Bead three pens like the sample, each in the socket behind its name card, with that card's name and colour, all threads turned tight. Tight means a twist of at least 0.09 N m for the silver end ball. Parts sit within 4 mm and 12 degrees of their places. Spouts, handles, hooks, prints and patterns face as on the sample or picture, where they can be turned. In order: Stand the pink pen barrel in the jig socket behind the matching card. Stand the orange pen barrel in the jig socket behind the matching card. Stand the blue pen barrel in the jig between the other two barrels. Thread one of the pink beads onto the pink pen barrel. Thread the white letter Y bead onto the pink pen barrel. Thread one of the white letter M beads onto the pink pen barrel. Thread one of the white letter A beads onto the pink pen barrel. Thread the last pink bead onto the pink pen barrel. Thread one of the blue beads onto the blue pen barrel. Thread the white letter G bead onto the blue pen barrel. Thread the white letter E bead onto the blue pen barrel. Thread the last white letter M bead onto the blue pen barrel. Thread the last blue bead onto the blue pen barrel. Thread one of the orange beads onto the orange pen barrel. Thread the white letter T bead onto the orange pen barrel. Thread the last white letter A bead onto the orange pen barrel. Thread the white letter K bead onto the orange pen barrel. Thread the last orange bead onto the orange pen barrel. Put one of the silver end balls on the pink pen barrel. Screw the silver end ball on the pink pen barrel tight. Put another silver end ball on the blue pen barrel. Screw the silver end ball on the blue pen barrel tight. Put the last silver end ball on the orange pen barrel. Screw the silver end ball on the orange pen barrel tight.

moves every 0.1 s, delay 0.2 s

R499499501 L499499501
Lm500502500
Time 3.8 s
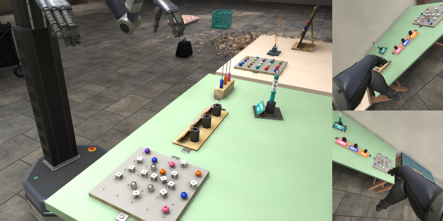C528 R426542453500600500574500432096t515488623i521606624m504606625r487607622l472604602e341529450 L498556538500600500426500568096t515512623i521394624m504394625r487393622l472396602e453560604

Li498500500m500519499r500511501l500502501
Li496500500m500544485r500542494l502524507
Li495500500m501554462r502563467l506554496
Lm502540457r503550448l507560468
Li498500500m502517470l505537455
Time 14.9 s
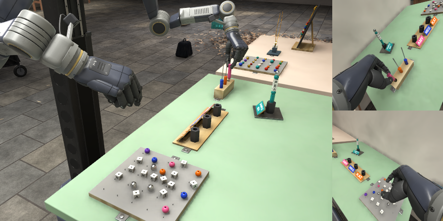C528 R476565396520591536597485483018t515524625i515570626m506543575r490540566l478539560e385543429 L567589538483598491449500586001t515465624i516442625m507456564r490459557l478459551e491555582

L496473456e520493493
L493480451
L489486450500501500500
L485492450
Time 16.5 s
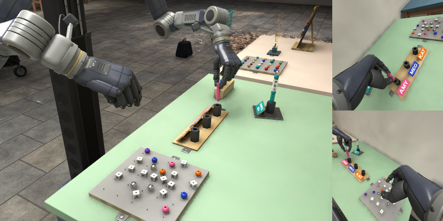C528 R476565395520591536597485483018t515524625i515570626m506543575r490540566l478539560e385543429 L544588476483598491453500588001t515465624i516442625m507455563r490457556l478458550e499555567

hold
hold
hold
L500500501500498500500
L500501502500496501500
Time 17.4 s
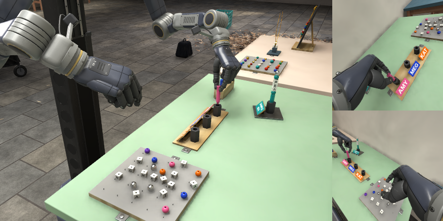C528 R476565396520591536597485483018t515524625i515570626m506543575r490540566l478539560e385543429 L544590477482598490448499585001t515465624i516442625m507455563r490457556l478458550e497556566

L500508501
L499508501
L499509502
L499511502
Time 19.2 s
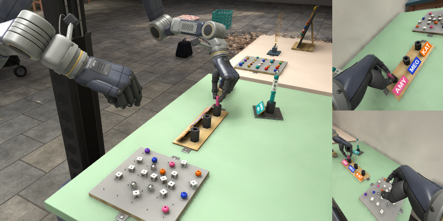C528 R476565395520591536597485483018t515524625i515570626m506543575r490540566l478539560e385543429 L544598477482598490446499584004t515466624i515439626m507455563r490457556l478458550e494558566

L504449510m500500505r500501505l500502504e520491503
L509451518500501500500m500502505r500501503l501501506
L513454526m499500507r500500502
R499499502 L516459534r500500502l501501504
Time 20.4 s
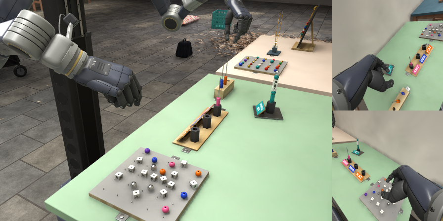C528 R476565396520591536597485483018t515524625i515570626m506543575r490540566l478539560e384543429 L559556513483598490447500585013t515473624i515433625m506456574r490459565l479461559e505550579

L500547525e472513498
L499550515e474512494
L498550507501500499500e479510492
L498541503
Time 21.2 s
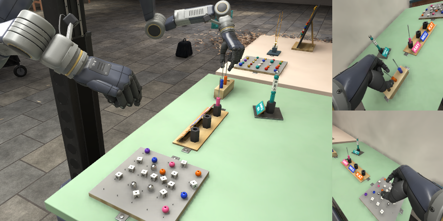C528 R476565396520591536597485483018t515524625i515570626m506543575r490540566l478539560e384543429 L560591530483598490448500586014t515473624i515433625m506456574r490460566l479461559e486558578

L499500501
hold
hold
L499499500500501500500
hold
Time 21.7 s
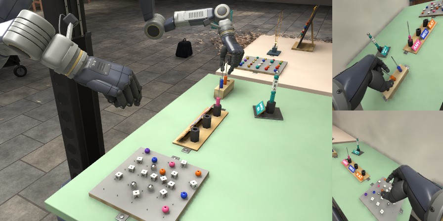C528 R476565396520591536597485483018t515524625i515570626m506543575r490540566l478539560e384543429 L560593530484598490448500586014t515473624i515433625m506456574r490460566l479461559e485559578

L500501501
L500506501
L500511500500501500500
L500514499
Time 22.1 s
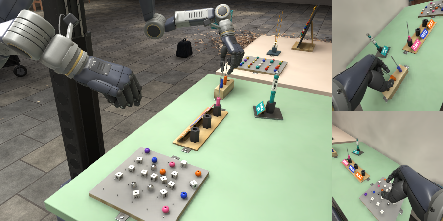C528 R476565396520591536597485483018t515524625i515570626m506543575r490540566l478539560e384543429 L561593530483598490449500586014t515473624i515433625m506456574r490460566l479461559e486559578

L500514500500501500500
L500511501
L500506501
L499503500
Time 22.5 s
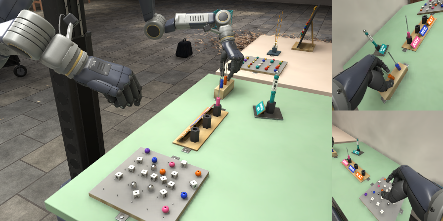C528 R476565396520591536597485483018t515524625i515570626m506543575r490540566l478539560e384543429 L561599529483598491450500587014t515473624i515433625m506456574r490460566l479461559e486559577

hold
hold
hold
Lt500495500i500505500
hold
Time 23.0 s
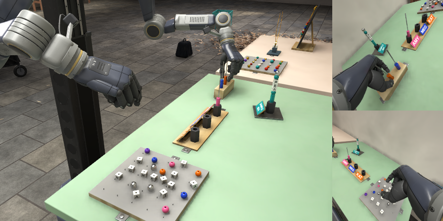C528 R476565396520591536597485483018t515524625i515570626m506543575r490540566l478539560e384543429 L561601529483598491450500587014t515473624i515433625m506456574r490460566l479461559e485559577

Lt500495500i500505500
Lt500496500i500506500
Lt500496500i500505500
Lt500496500i500506500
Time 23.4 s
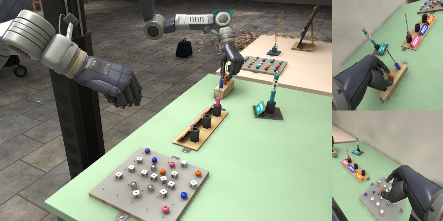C528 R476565396520591536597485483018t515524625i515570626m506543575r490540566l478539560e384543429 L561601529483598491450500587006t515468624i516438626m506456574r490460566l479461559e485559577

Lt500499500i500502500
Lt501495498i501506498m500500499r500500499l500500499
Lt501491497i502509496m500500497r500500497l501500497
hold
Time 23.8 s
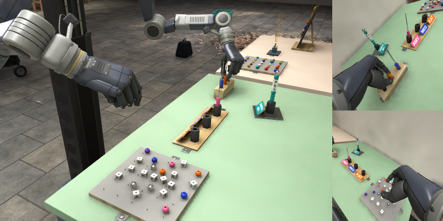C528 R476565396520591536597485483018t515524625i515570626m506543575r490540566l478539560e384543429 L561601529483598491450500587002t515466625i516442626m506456574r490460566l479461559e485559577

Lt501490497i502509497m500500497r500500497l501499497
Li501509498m500500497r500500497
Lm500500497r500500497l500500498
Lt501491498i501509497m500500497r500500497l500500498
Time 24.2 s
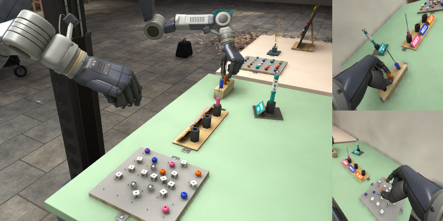C528 R476565396520591536597485483018t515524625i515570626m506543575r490540566l478539560e384543429 L561601529483598491450500587001t515465624i517443625m506456571r490460562l479460556e485559577

hold
L499496501m500500497r500499497l500499498
L499491501
L500481501m500500497l500499498
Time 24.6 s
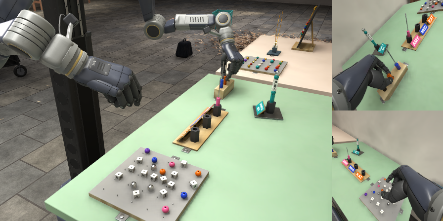C528 R476565396520591536597485483018t515524625i515570626m506543575r490540566l478539560e384543429 L561601529483598491450500587001t515466624i516443626m506456567r491460559l479460554e485559577

L500470501m500500497r499499499
L499459501
L499451501e515492510
L498447499m500499499r500498499l500499499e520490512
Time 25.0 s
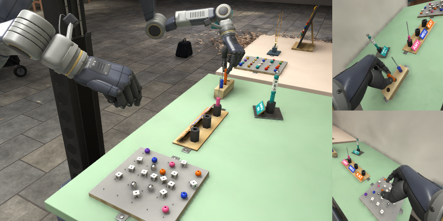C528 R476565396520591536597485483018t515524625i515570626m506543575r490540566l478539560e384543429 L561591529483598491450500587001t515465624i516443626m506456564r490459557l478459552e487558578

L497446497499501500500
L493451487
L488459474
L483472462
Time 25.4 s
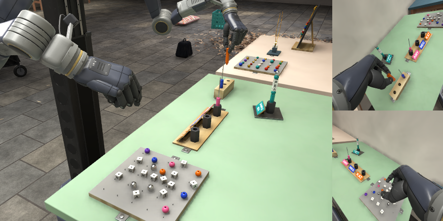C528 R476565396520591536597485483018t515524625i515570626m506543575r490540566l478539560e384543429 L560566527484598490451500587001t515465624i516443626m506455563r490457556l478458551e496554582

L479484455
L477494452
L477501451e507499486
L478505452
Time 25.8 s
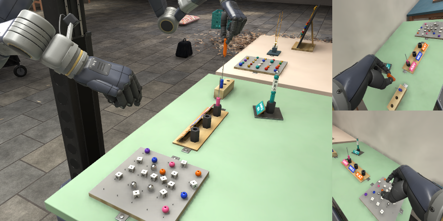C528 R476565396520591536597485483018t515524625i515570626m506543575r490540566l478539560e384543429 L552557508483598491451500587001t515465624i516443626m506455563r490457556l478458551e502552577

L478508453500501500500
L478511453
L478512453
L478513453
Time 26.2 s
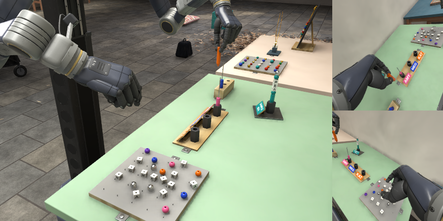C528 R476565396520591536597485483018t515524625i515570626m506543575r490540566l478539560e384543429 L543560489483598491452499588001t515465624i516443626m506455563r490457556l478458551e504552572

L478515453
L479517454t503491497
L479518455e507495477
L479519456e507493476
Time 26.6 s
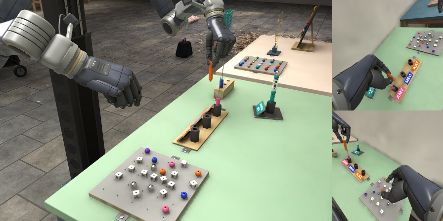C528 R476565396520591536597485483018t515524625i515570626m506543575r490540566l478539560e384543429 L534567468483598492452499588001t515465624i516443626m506455563r490457556l478458551e507551562

L480520456
L481523458499501500500
L482526460
L486527469
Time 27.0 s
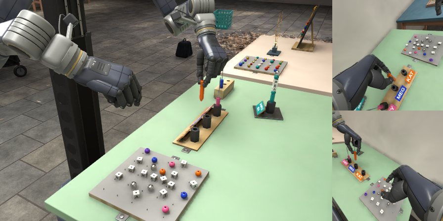C528 R476565396520591536597485483018t515524625i515570626m506543575r490540566l478539560e384543429 L526575448483598492452499588001t517465624i516443626m506455563r490457556l478458551e510548551

L492525482t500491497
L497519493
L499511500
L500504502
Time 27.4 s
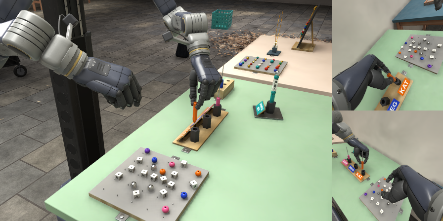C528 R476565395520591536597485483018t515524625i515570626m506543575r490540566l478539560e384543429 L520588435483598492453499588001t516465624i516443626m506455563r490457556l478458551e508547541

hold
hold
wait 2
L500500502
hold
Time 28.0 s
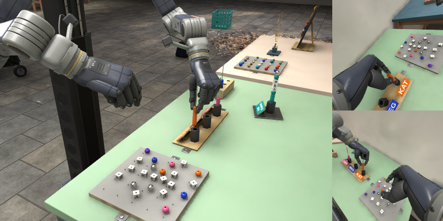C528 R476565396520591536597485483018t515524625i515570626m506543575r490540566l478539560e384543429 L520589435483598491453500588001t516465624i516443626m506455563r490457556l478458551e508547541

L500499502
hold
L500499502
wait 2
L500500501499498499500
L501501502498495499500
L501502502498495500500
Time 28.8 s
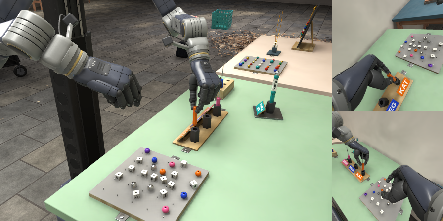C528 R476565396520591536597485483018t515524625i515570626m506543575r490540566l478539560e384543429 L521589436483598491452500588001t516465624i516443626m506455563r490457556l478458551e507548542

L501503502498497500500
L500505501499498499500
L500507501
L499508501
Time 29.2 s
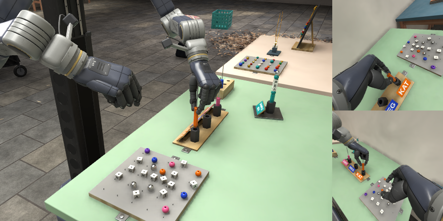C528 R476565396520591536597485483018t515524625i515570626m506543575r490540566l478539560e384543429 L521590436485598487447503585001t516465624i516443626m506455563r490457556l478458551e506549543

L500508502
L500509502
L500511502
L499513501
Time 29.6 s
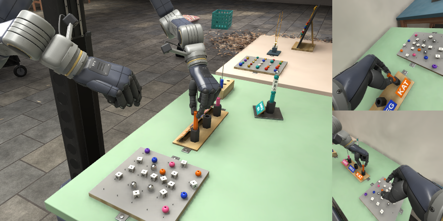C528 R476565396520591536597485483018t515524625i515570626m506543575r490540566l478539560e384543429 L521594436485598487447503585001t516465624i516443626m506455563r490457556l478458551e505550543

L499513501
L499509501e502499500
L500505501
L501502501
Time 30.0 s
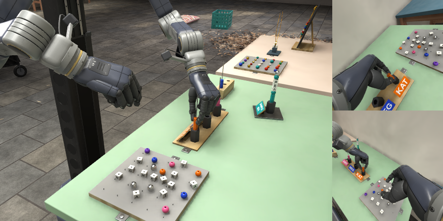C528 R476565396520591536597485483018t515524625i515570626m506543575r490540566l478539560e384543429 L521600436485598488447503585001t516465624i516443626m506455563r490457556l478458551e504550543

L500500502
hold
hold
L500499501500499500500t500494499i500507498
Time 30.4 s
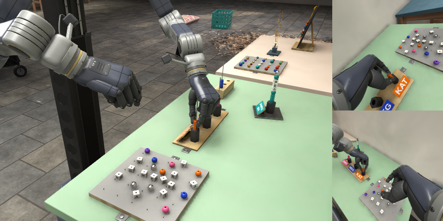C528 R476565396520591536597485483018t515524625i515570626m506543575r490540566l478539560e384543429 L521601436485598487447503585001t516465624i516443626m506455563r490457556l478458551e504550543

L500498501500498500500t500498499i500502499
L500494502t500501500i500499500
L500487502t500502500i500498500
L500473501t500503500i500497500
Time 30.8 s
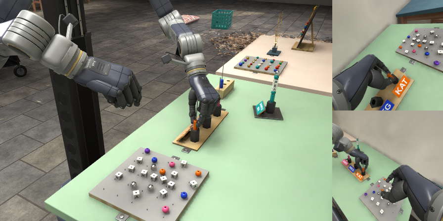C528 R476565396520591536597485483018t515524625i515570626m506543575r490540566l478539560e384543429 L521601436485598487446503584002t516466624i516442626m506455563r490457556l478458551e504550543

L500461502t501504500i500496500
L501454505t500506500i499492500m500501505r500502504l500502503
L503451509m500501504r500501504
L509454518500501501500m500501507r500502507l501502506e514492506
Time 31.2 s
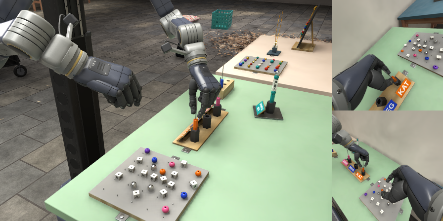C528 R476565396520591536597485483018t515524625i515570626m506543575r490540566l478539560e384543429 L522590436485598487445503584007t516469624i516439626m506455562r490457556l478458551e506549543

L515461528m500500504l501500504
L519468536501501500500m500499504r500500503l500500502
L520474541m500500502r500500502l500500502
L521479544m500500502r500500502
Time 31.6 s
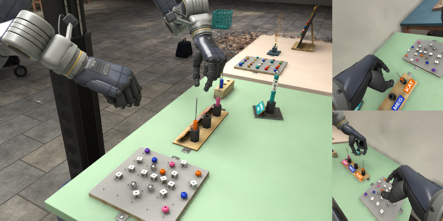C528 R476565395520591536597485483018t515524625i515570626m506543575r490540566l478539560e384543429 L525571443485598487446503584014t515474624i515432626m506456569r490460563l479460556e510547546

L522483545m500500502
L522487546501501501500m500500502r500500501l500500501e499503526
L522490548r500500501e498503526
L522492549m500500502e494504525
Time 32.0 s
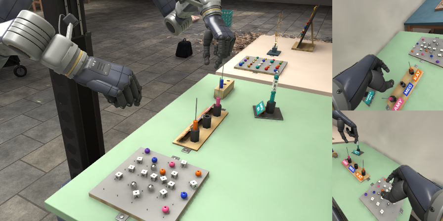C528 R476565396520591536597485483018t515524625i515570626m506543575r490540566l478539560e384543429 L534561461485598488446503584015t515474624i515432626m506456572r490460565l478460558e510549556

L521495549e492504523
L519499549l501501501
L518501549501501500500
L517505549
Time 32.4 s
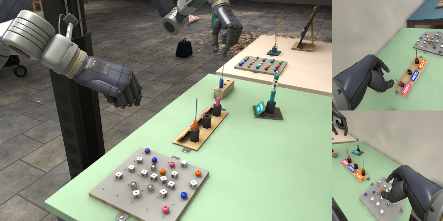C528 R476565396520591536597485483018t515524625i515570626m506543575r490540566l478539560e384543429 L544558482484598488447502585015t515474624i515432626m507456574r490460566l478460559e507551567

L517510548
L514517547
L511524544501501500500
L507533536
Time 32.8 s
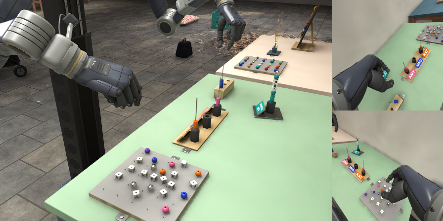C528 R476565396520591536597485483018t515524625i515570626m506543575r490540566l478539560e384543429 L552561505484598489447501585015t515474624i515432626m507456574r490460566l479461560e498555576

L505541527
L502547516
L500547506e481506496
L499538502501501500500
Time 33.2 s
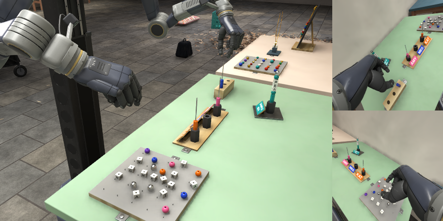C528 R476565396520591536597485483018t515524625i515570626m506543575r490540566l478539560e384543429 L555574519484598489448501586015t515474624i515432626m507456574r490460566l479461560e489558576

L499526501
L499515501
L500507500
hold
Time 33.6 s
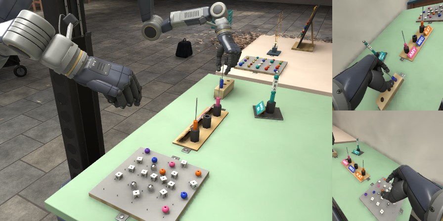C528 R476565396520591536597485483018t515524625i515570626m506543575r490540566l478539560e385543429 L555591520484598490449500586015t515474624i515432626m507456574r490460566l479461560e483560575

hold
L499499501
hold
hold
hold
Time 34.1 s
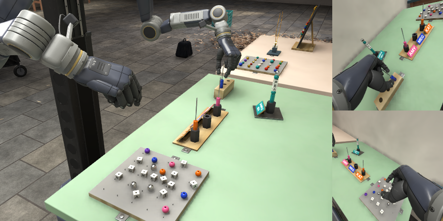C528 R476565396520591536597485483018t515524625i515570626m506543575r490540566l478539560e385543429 L555593520484598490449500586015t515474624i515432626m507456574r490460566l479461560e482560574

hold
hold
L499500500
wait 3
L500506500
L500512500500501500500
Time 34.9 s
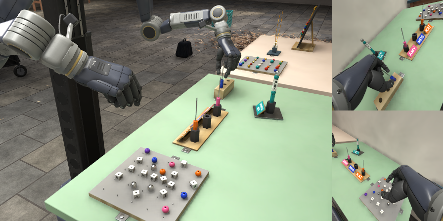C528 R476565396520591536597485483018t515524625i515570626m506543575r490540566l478539560e385543429 L555593520484598490449500586015t515474624i515432626m507456574r490460566l479461560e482560574

L499514500
L499514500500501500500
L500510500
L500506501
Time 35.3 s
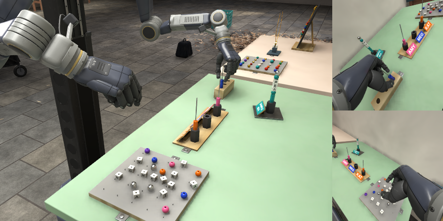C528 R476565396520591536597485483018t515524625i515570626m506543575r490540566l478539560e385543429 L555598519483598491450500587015t515474624i515432626m507456574r490460566l479461560e482560574

L500503501
L499501501
hold
hold
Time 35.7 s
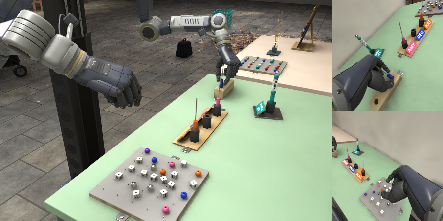C528 R476565396520591536597485483018t515524625i515570626m506543575r490540566l478539560e385543429 L555601519483598491450500587015t515474624i515432626m507456574r490460566l479461560e481560573

Lt500496500i500506500
hold
Lt500496500i501507500
Lt500496500i501507500
Lt500496500i501507500
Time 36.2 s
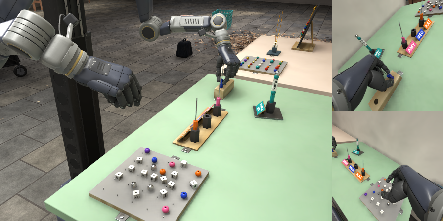C528 R476565396520591536597485483018t515524625i515570626m506543575r490540566l478539560e385543429 L555601519484598491450500587009t516471624i515437626m507456574r490460566l479461560e481560573

Lt499496500i500507500
Lt499500500i500504499
Lt500496498i501506497m500500499r500500499l500500499
Lt501491497i502510496m500500497r500500497l500500497
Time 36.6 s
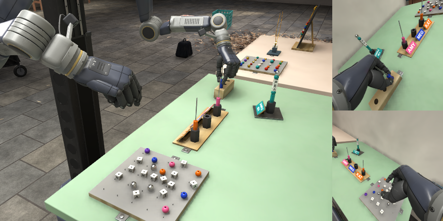C528 R476565396520591536597485483018t515524625i515570626m506543575r490540566l478539560e385543429 L555600519484598491450500587003t515468625i516443627m507456574r490460566l479461560e481560573

Ll501500497
Li501509497m500500497r500500497
Lm500500497r500500497l501499497
Lm500500497
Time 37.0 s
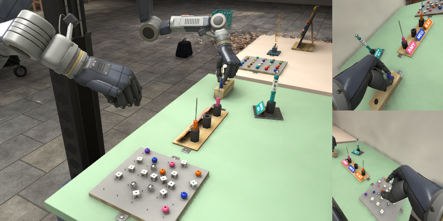C528 R476565396520591536597485483018t515524625i515570626m506543575r490540566l478539560e385543429 L555601519484598491450500587002t515467624i516444626m507456572r490460563l479461557e481560573

Lm500500497r500500497l500500498
Lm500500497r500500497l500500498
L499499501
L499494501m500500497r500499497l500499498
L499488501
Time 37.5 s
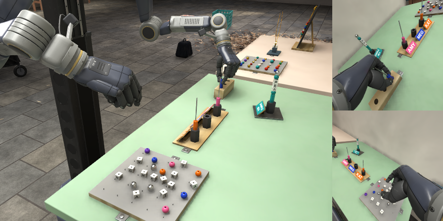C528 R476565396520591536597485483018t515524625i515570626m506543575r490540566l478539560e384543429 L555601519484598491450500587002t515467624i516444626m507456568r490460560l479461554e481560573

L500477501t502492498m500500497l500499499
L499467500i501508497m500499498r499499499l500499499
L495458494
L490456486
